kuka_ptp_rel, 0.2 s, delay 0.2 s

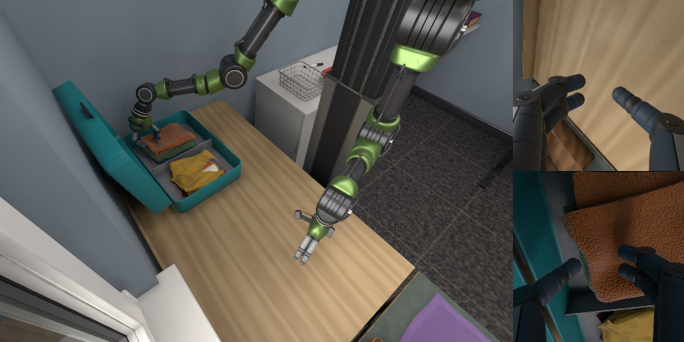R joints 28 26 58 24 -54 139, 618 -472 99, -4 0 -100, -100 -6 4, 40, tips 0 -28 146, 12 29 147, -12 29 147. L joints 18 -13 112 5 -102 1, 440 321 131, 58 13 -80, -75 -30 -59, 29, tips 0 24 146, 12 -23 147, -12 -23 147. Torso joints 752. Base. Camera 778 482 942, -41 -49 -77, -80 61 3

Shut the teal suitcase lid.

R: PTP_REL {A1 0.34, A2 -2.20, A3 5.64, A4 1.44, A5 -3.22, A6 -1.22}
R: GRIP(37.8)
L: GRIP(29.6)
